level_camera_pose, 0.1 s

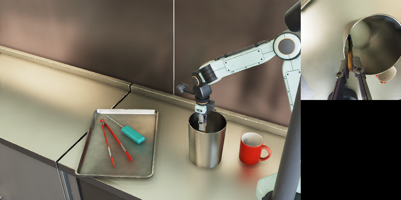R 143 774 933, 7 99 12, 44 -14 89, 8. Camera 975, -2 58 81, 100 4 0
R536694483507599512544486589008

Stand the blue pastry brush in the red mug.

R538686485506599511546487588000
